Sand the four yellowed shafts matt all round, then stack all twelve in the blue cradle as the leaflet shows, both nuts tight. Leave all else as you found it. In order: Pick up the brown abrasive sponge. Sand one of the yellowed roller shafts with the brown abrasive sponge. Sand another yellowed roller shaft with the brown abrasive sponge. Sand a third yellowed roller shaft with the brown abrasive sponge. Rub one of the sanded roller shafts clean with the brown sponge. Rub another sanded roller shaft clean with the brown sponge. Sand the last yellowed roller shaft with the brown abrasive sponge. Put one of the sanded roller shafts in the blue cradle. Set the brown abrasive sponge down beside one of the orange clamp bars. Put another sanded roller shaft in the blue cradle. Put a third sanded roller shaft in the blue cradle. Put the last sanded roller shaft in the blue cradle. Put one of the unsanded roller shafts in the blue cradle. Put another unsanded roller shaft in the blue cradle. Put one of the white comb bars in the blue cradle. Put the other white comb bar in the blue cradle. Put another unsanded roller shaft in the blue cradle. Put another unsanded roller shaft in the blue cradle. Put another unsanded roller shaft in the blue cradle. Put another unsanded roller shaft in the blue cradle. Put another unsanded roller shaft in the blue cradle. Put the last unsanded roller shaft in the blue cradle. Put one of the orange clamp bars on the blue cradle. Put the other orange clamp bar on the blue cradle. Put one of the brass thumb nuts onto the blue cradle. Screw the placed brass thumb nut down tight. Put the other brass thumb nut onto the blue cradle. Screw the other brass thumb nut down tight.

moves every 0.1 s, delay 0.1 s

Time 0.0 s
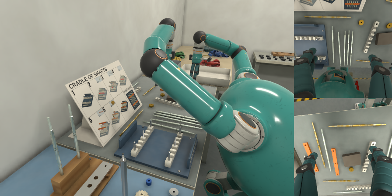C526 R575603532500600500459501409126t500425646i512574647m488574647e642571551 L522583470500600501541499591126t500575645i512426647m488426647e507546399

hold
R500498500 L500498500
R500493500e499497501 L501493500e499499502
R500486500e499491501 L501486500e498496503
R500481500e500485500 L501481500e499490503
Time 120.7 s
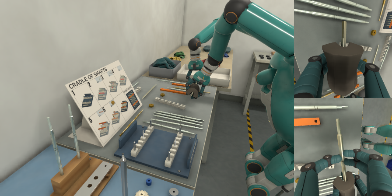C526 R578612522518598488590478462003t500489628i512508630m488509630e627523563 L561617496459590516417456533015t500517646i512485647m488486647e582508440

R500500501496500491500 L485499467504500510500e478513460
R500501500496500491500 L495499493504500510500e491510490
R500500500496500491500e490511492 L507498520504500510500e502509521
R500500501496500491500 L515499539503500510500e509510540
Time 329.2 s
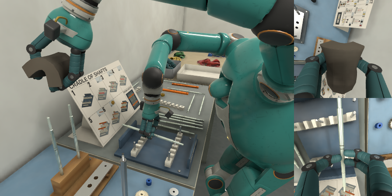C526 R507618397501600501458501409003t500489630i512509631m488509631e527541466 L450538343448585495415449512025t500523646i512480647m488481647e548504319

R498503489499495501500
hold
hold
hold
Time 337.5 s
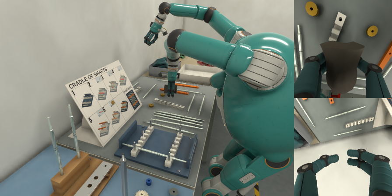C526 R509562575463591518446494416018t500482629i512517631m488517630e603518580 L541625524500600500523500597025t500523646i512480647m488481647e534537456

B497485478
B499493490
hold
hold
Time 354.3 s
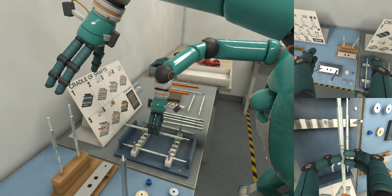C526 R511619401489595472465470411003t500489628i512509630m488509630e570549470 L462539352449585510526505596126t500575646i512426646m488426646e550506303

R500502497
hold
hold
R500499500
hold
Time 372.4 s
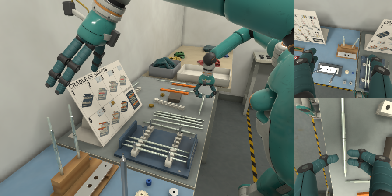C526 R586629509500600500406500535020t500481630i512518631m488518630e647533531 L462539352449585510526505596126t500575646i512426646m488426646e550506303

R498517499e489504500
R497523499e485505500
R497522499
R499519500
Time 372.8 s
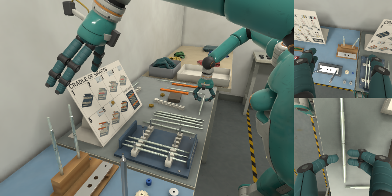C526 R585636509500600500406500535020t500481630i512518631m488518630e642536531 L462539352449585510526505596126t500575646i512426646m488426646e550506303

R500514500
R500509500
hold
R500501500
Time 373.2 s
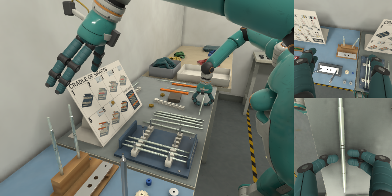C526 R585642509500600500406500535019t500481629i512518631m488518630e640538531 L462539352449585510526505596126t500575646i512426646m488426646e550506303

Rt500504500i500496500m500496500
Rt500505500i500495500
Ri500495500m500495500
Rt500504500i500495500m500495500
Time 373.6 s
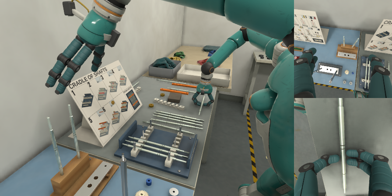C526 R585642509500600500406500535012t500485629i512514630m488514630e640538531 L462539352449585510526505596126t500575646i512426646m488426646e550506303

Ri500495500m500495500
Rt500503500i500495500m500495500
Rt500498500i500501500m500498500
Rt500506496i500495497m500496497
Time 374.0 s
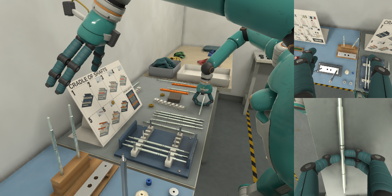C526 R585642509500600500406500535006t500487630i512510631m488510631e640538531 L462539352449585510526505596126t500575646i512426646m488426646e550506303

R500501500t500513491i500490493m500490493
Rt500518487i500485491m500486491
Rt500516489
Rt500517489i500485492m500486492
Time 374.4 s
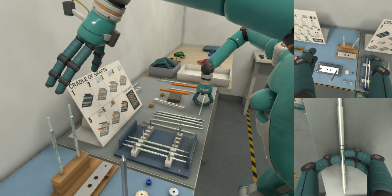C526 R585642509500600500406500535003t500489628i512509629m488509629e640538531 L462539352449585510526505596126t500575646i512426646m488426646e550506303

hold
hold
hold
R500498500
R500494500
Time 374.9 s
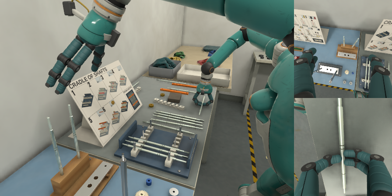C526 R585642509500600500406500535003t500489628i512509630m488509630e640538531 L462539352449585510526505596126t500575646i512426646m488426646e550506303

R499486500
R498477498
R492468488499495500500
R483462477498490501500
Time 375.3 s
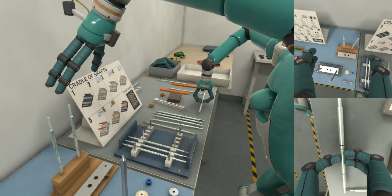C526 R583632507499600499405500532003t500489629i512509630m488509630e643534531 L462539352449585510526505596126t500575646i512426646m488426646e550506303

R477459469498486501500
R473459465497484501500e479487496
R472461462497483502500e474487494
R471465461497482502500e471489493
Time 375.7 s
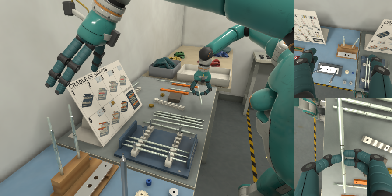C526 R572614492497600495400498509003t500489629i512509630m488509630e635529529 L462538352449585510526505596126t500575646i512426646m488426646e550505302

R471474459497481502500e465492490
R468480457497480503500e463493488
R465488454497479504500e458498485
R464495452496478504500e455503482
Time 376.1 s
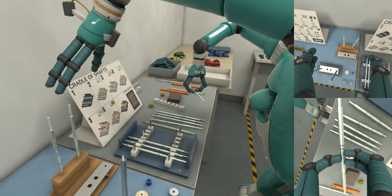C526 R559606473496599490402494479003t500489629i512509630m488509630e619527523 L462538352449585510526505596126t500575646i512426646m488426646e550506303

R464499452496478505500e456504479
R464500452497478505500
R464500451498477506500
R465502451498478506500
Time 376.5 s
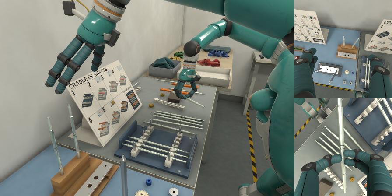C526 R544606451494598483416486448003t500489629i512509630m488509630e599530513 L462539352449585510526505596126t500575646i512426646m488426646e550506303

R465504452497478507500e463511469
R465508453497478507500e465511466
R466514454498479507500
R467518455499480507500
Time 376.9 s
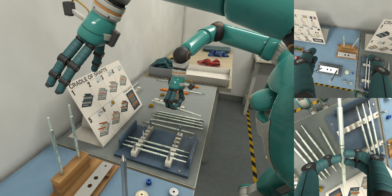C526 R529609430491597477438477425003t500489629i512509630m488509630e584536498 L462539352449585510526505596126t500575646i512426646m488426646e550506303

R468521458499481507500
R471521462499482507500
R479517472499487506500
R486510483499492504500
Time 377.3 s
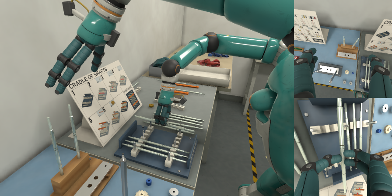C526 R518617414490596473460471413003t500489629i512509630m488509630e575544486 L462539352449585510526505596126t500575646i512426646m488426646e550506303

R493504493
hold
R500500500500500501500
Re500496500
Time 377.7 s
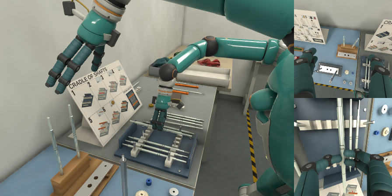C526 R516619411489595471465469412003t500489629i512509630m488509630e573548481 L462539352449585510526505596126t500575646i512426646m488426646e550506303

hold
R500499501
hold
hold
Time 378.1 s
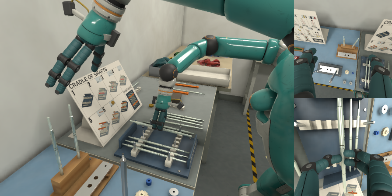C526 R516619411489595471465469411003t500489629i512509630m488509630e573547481 L462539352449585510526505596126t500575646i512426646m488426646e550506303

R501505501
R501511501499500499500
R502518501499500498500
R502522502
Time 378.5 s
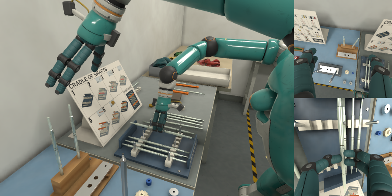C526 R516622412489595471465469412003t500489629i512509630m488509630e573548481 L462539352449585510526505596126t500575646i512426646m488426646e550506303

R502524502
R500522501
R500517500
R501512500
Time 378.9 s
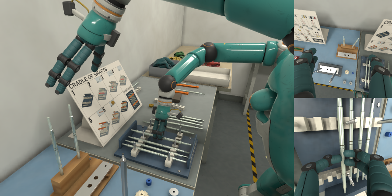C526 R516633412490595470464469412003t500489629i512509630m488509630e573556480 L462539352449585510526505596126t500575646i512426646m488426646e550506303

R500508500
R500506500e499501497
Re499499498
hold
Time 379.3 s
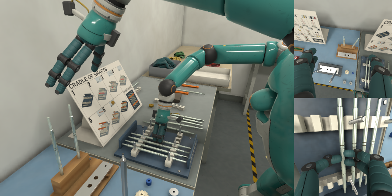C526 R516635412490595470464469412003t500490629i512509630m488509630e573557480 L462539352449585510526505596126t500575646i512426646m488426646e550506302

Ri500485490m500485490
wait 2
R500501501t500509495i500492496m500492496
Rt500501500i500499500m500499500
Rt500498500i500501500m500501500
Rt500497500i500503500m500503500
Rt500496499i500503499m500504499
